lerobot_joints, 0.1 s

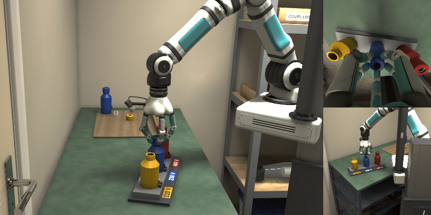R joints -56 28 104 0 48 168, 351 440 151, 0 0 -100, -37 -93 0, 36, tips 0 -25 147, 25 -8 147, 15 21 147, -15 21 146, -24 -8 146. Torso joints 728. Base. Camera -265 1391 581, 51 -81 -27, -84 -55 4
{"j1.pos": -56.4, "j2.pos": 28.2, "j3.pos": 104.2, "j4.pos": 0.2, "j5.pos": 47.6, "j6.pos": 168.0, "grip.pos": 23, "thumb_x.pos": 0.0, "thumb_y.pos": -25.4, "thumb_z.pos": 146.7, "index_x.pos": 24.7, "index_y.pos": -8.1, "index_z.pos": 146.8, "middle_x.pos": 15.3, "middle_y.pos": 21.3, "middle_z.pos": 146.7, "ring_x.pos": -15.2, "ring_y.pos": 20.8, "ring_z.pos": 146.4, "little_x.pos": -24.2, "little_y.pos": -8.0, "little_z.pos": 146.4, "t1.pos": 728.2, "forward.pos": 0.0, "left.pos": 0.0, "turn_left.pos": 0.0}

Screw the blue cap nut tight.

{"j1.pos": -56.4, "j2.pos": 28.2, "j3.pos": 104.2, "j4.pos": 0.2, "j5.pos": 47.6, "j6.pos": 167.7, "grip.pos": 24, "thumb_x.pos": 0.0, "thumb_y.pos": -26.4, "thumb_z.pos": 146.7, "index_x.pos": 24.7, "index_y.pos": -7.6, "index_z.pos": 146.5, "middle_x.pos": 14.6, "middle_y.pos": 21.6, "middle_z.pos": 146.3, "ring_x.pos": -15.8, "ring_y.pos": 22.3, "ring_z.pos": 146.6, "little_x.pos": -24.9, "little_y.pos": -9.1, "little_z.pos": 146.5, "t1.pos": 728.2, "forward.pos": 0.0, "left.pos": 0.0, "turn_left.pos": 0.0}
